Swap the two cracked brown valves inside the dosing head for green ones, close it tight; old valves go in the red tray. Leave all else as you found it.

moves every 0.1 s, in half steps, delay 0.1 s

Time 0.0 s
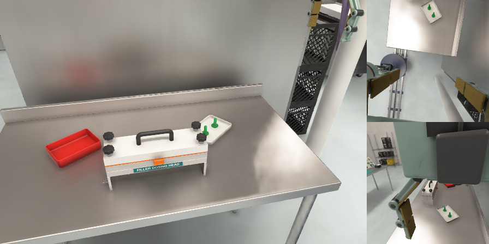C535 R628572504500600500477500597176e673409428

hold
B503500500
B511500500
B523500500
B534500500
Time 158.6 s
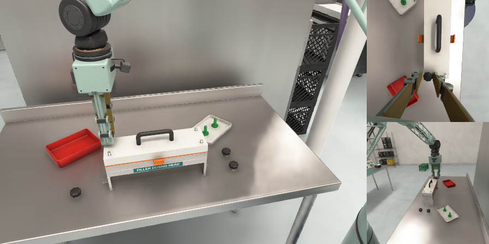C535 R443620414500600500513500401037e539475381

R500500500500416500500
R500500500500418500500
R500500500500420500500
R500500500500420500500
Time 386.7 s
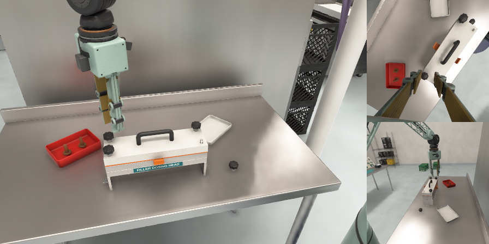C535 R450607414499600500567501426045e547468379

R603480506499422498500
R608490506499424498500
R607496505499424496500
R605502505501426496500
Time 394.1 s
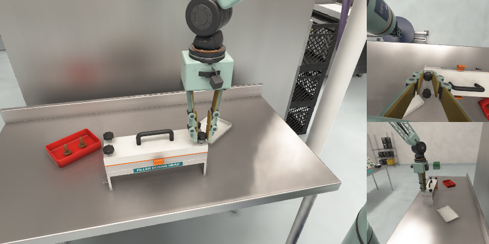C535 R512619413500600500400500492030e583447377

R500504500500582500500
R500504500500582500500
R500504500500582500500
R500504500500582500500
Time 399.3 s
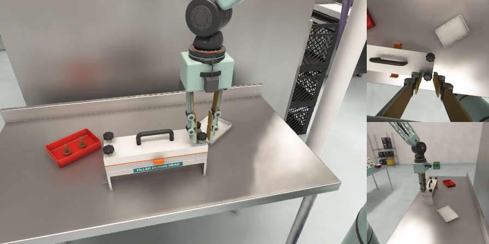C535 R512619413500600500596500529038e583447377

R500500500500422500500
R500500500500422500500
R500500500500422500500
R500500500500422500500
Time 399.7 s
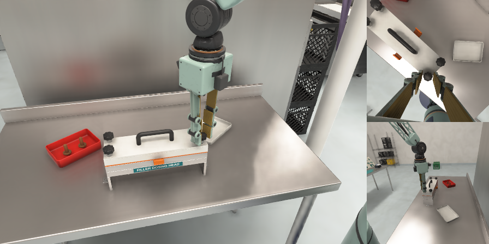C535 R512619413500600500563500578038e583447377

R500500500500422500500
R500500500500422500500
R500500500500422500500
R500500500500422500500
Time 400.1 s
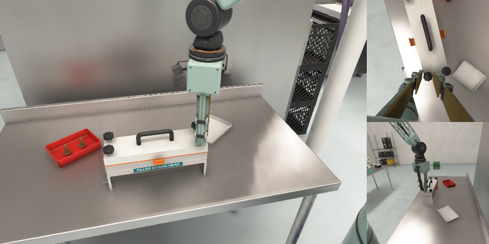C535 R512619413500600500510500600038e583447377

R500500500500422500500
R500500500500422500500
R500500500500422500500
R500500500500420500500
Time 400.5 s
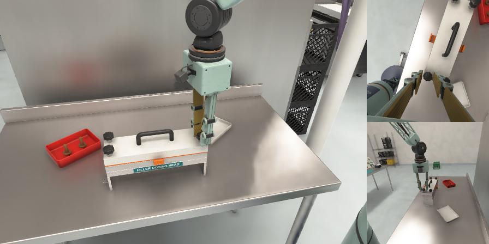C535 R512619413500600500453500588038e583447377

R500500500500420500500
R500500500500422500500
R500500500500422500500
R500500500500422500500
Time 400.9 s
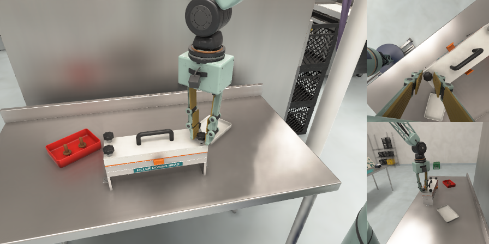C535 R512619413500600500412500547038e583447377

R500500500500422500500
R500500500500422500500
R500500500500422500500
R500500500500422500500
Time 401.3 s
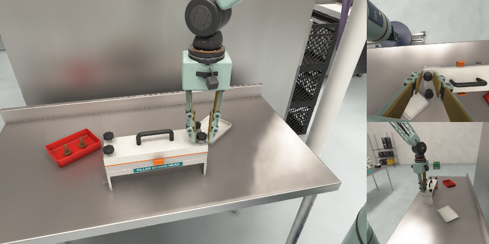C535 R512619413500600500400500491038e583447377

R500500500500432500462
R500500500500486500500
R500500500500546500500
R501500502500576500500
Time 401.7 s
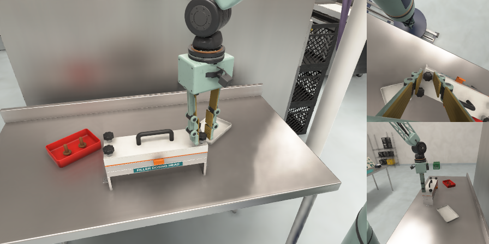C535 R512619413500600500412500453038e583447377

R500500500500580500500
R500500500500580500500
R500500500500578500500
R500500500500578500500
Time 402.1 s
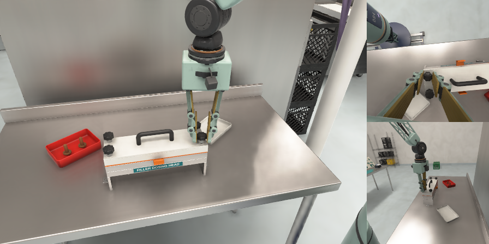C535 R512619413500600500400500508030e583447377

R500500500500578500500
R500500500500580500500
R500500500500578500500
R500500500500578500500
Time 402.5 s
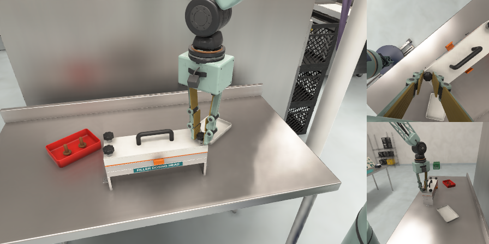C535 R512619413500600500422500562030e583447377

R500500500500578500500
R500500500500578500500
R500500500500578500500
R500500500500580500500
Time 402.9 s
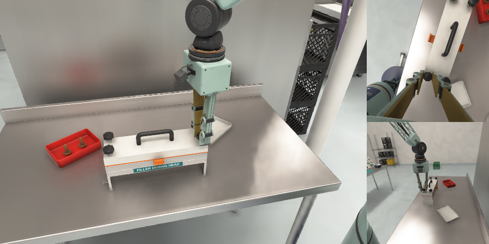C535 R512619413500600500469500595030e583447377

R500500500500578500500
R500500500500578500500
R500500500500578500500
R500500500500580500500
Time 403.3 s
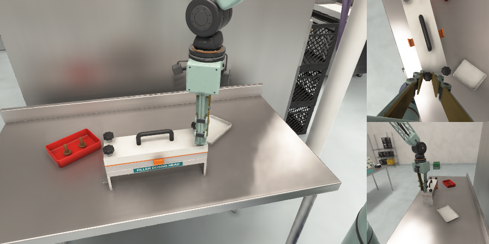C535 R512619414500600500526500596030e583447377

R500500500500578500500
R500500500500578500500
R500500500500578500500
R500500500500578500500
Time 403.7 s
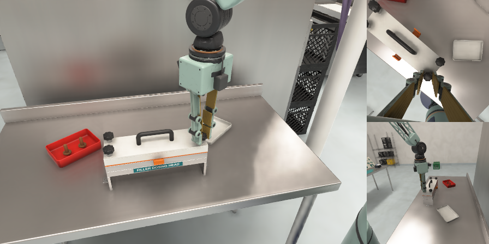C535 R512619414500600500576500565030e583447377

R500500500500580500500
R500500500500580500500
R500500500500578500500
R500500500500578500500
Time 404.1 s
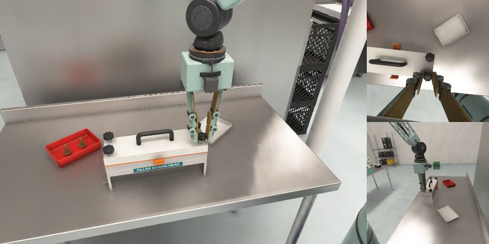C535 R512619414500600500599500512030e583447377

R500500500500578500500
R500500500500578500500
R500500500500578500500
R500500500500578500500
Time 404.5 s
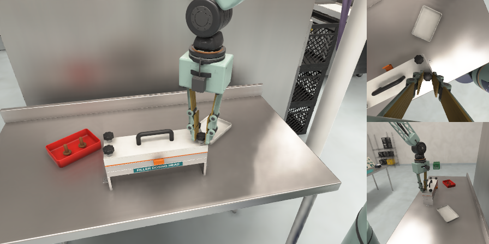C535 R512619414500600500590500456030e583447377

R500500500500578500500
R500500500500578500500
R500500500500580500500
R500500500500580500500
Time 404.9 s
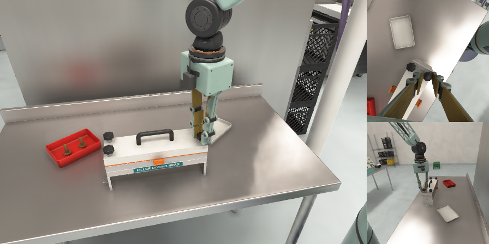C535 R512619414500600500550500414030e583447377

R500500500500578500500
R500500500500578500500
R500500500500572500500
R500500500500546500500
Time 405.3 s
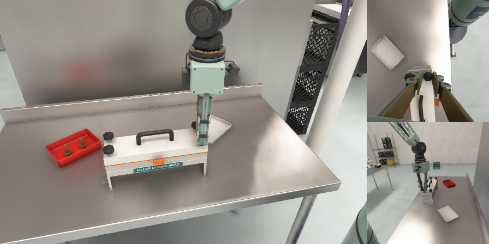C535 R513619413500600500494500400030e583447377

hold
hold
R500500500500500500500
R500500500500496500510
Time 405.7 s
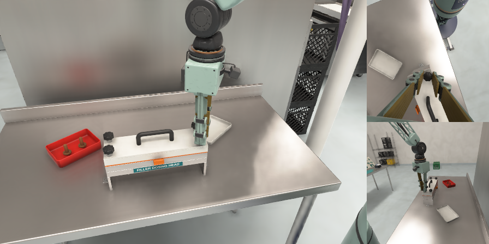C535 R513619413500600500474500404030e583447377

R500500500500466500508
R500500500500434500500
R498500501500420500500
R500500500498418501500
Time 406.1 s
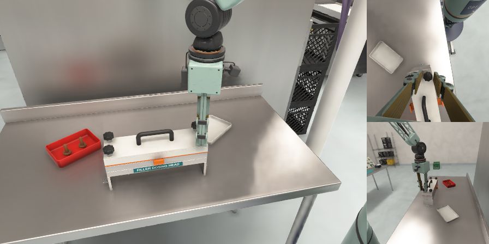C535 R512619413500600500497500400038e583447377

R500500500500418500500
R500500500500416500500
R499500498500418500500
R501500502500418500500
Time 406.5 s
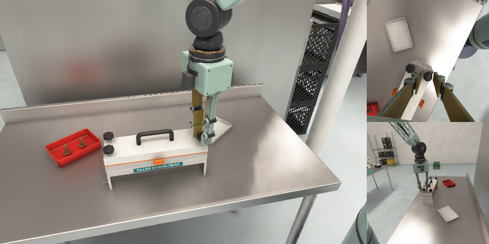C535 R512619413500600500556500417038e583447377

R500500500500418500500
R500500500500418500500
R500500500500418500500
R500500500500418500500
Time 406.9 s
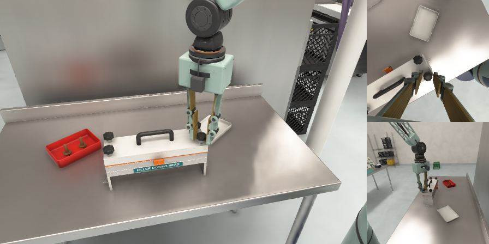C535 R512619413500600500593500464038e583447377

R500500500500418500500
R500500500500418500500
R500500500500418500500
R500500500500418500500
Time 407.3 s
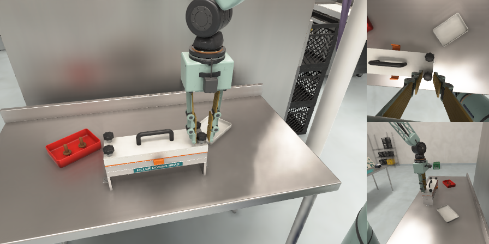C535 R512619413500600500597500525038e583447377

R500500500500418500500
R500500500500418500500
R500500500500418500500
R500500500500418500500
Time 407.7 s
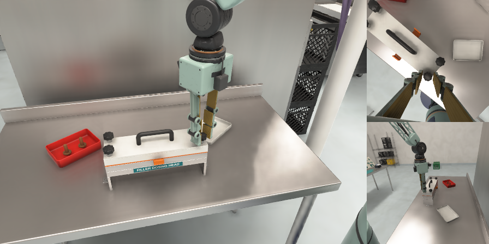C535 R512619413500600500565500576038e583447377

R500500500500418500500
R500500500502418499500
R500500500502418499500
R500500500500418500500
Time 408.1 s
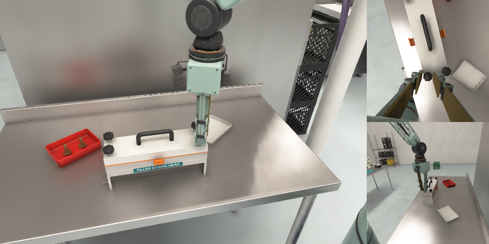C535 R512619414500600500509500600038e583447377

R501500502500418500500
R500500500500418500500
R499500498500418500500
R500500500500418500500
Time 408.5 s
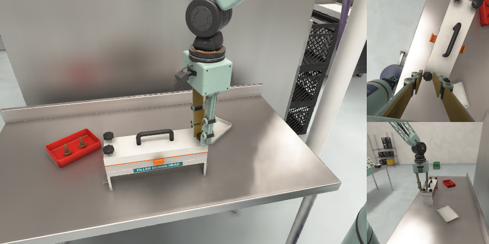C535 R513619413500600500450500587038e583447377

R500500500500418500500
R500500500500418500500
R500500500500418500500
R500500500500418500500
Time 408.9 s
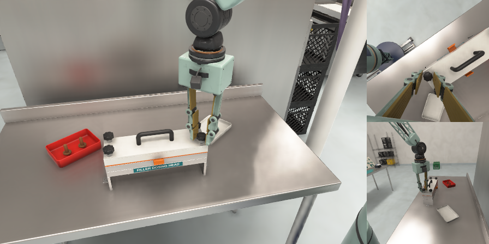C535 R512619413500600500409500542038e583447377

R500500500500418500500
R500500500500418500500
R500500500500418500500
R500500500500430500462
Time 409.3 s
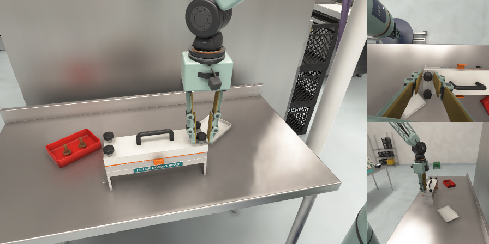C535 R512619413500600500402500482038e583447377

R500500500500486500500
R500500500500548500500
R500500500500578500500
R500500500500584500500
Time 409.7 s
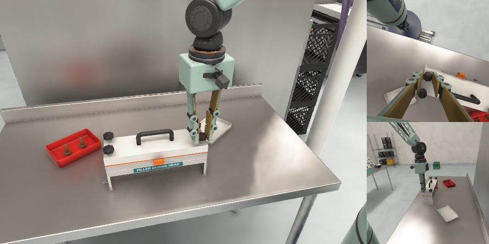C535 R512620413500600500405500470030e583447377

R500500500500584500500
R500500500500582500500
R500500500500582500500
R500500500500582500500
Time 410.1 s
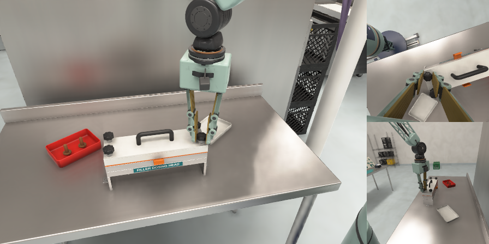C535 R512620413500600500405500530030e583447377

R500500500500582500500
R500500500500582500500
R500500500500582500500
R500500500500582500500
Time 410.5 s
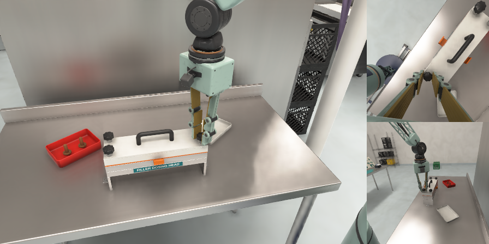C535 R512620413500600500440500580030e583447377

R500500500500582500500
R500500500500584500500
R500500500500584500500
R500498500500582500500
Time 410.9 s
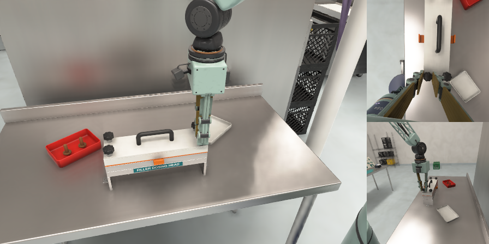C535 R512620413500600500497500600030e583447377

R500500500500582500500
R500500500500582500500
R500500500500582500500
R500500500500582500500
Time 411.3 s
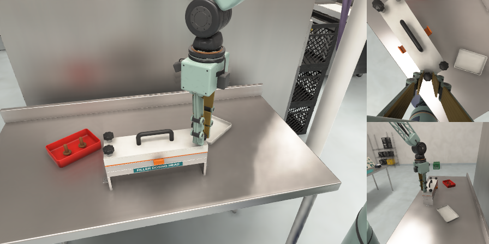C535 R512620414500600500555500583030e583447377

R500500500500582500500
R500500500500582500500
R500500500500582500500
R500500500500582500500
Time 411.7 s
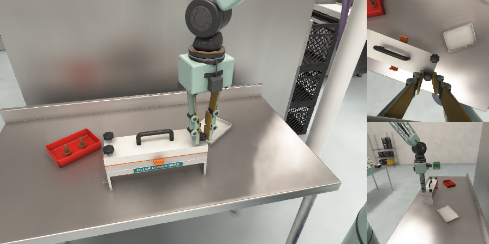C535 R512620414500600500593500536030e583447377

R500500500500582500500
R500500500500582500500
R500500500500582500500
R500500500500584500500
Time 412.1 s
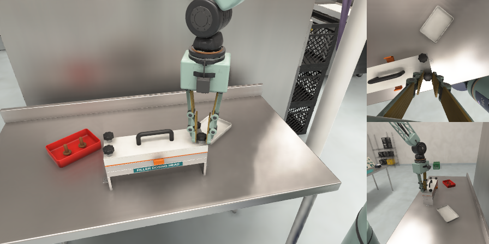C535 R512620414500600500597500476030e583447377

R500500500500582500500
R500500500500582500500
R500500500500582500500
R500500500500582500500
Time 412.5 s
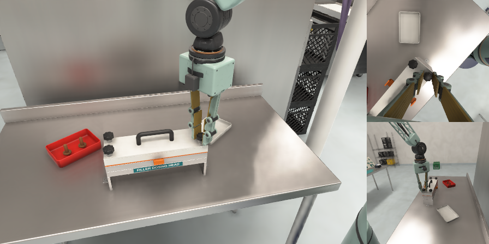C535 R513620414500600500566500424030e583447377

R500500500500582500500
R500500500500582500500
R500500500500582500500
R500500500500578500500
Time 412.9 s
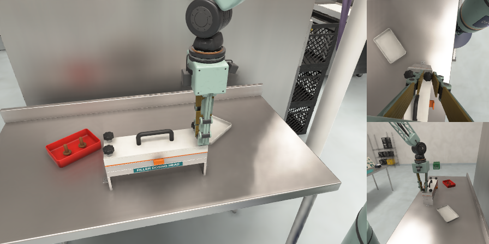C535 R513620413500600500510500401030e583447377

R500500500500548500500
R500500500500518500500
hold
hold
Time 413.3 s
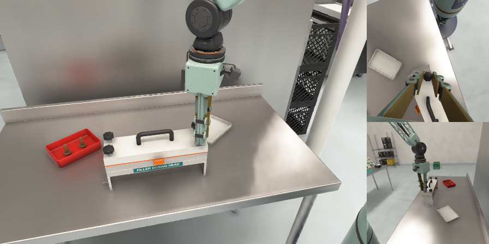C535 R513620413500600500473500404030e583447377

R500500500500466500510
R500500500500432500508
R500500500500418500500
R500498500500418500500
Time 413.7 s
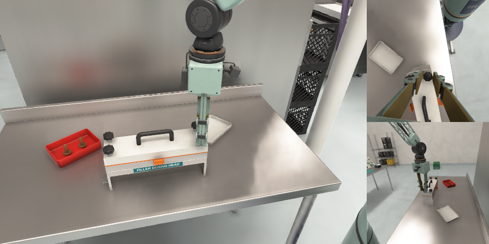C535 R513620413500600500497500400040e583447377

R500498500500420500500
R500500500500420500500
R498502501500420500500
R500500500500418500500
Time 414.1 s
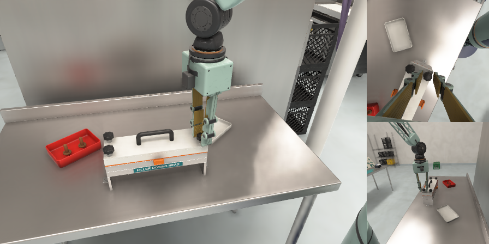C535 R513620413500600500554500416038e583447377

R500500500500418500500
R500500500500420500500
R500500500500420500500
R500500500500420500500
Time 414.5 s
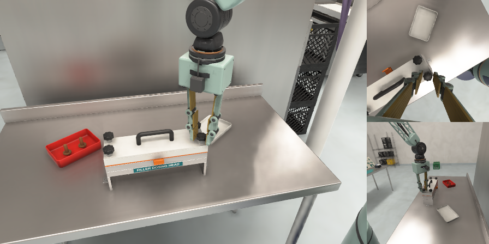C535 R512620413500600500592500462038e583447377

R500500500500420500500
R500500500500420500500
R500500500500420500500
R500500500500420500500
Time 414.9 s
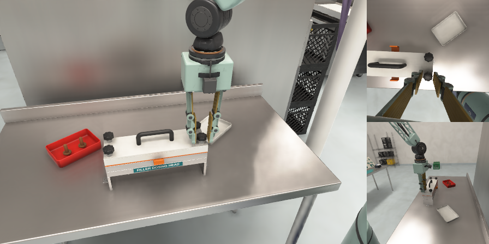C535 R512620413500600500598500521038e583447377

R500500500500420500500
R500500500500420500500
R500500500500418500500
R500500500500418500500
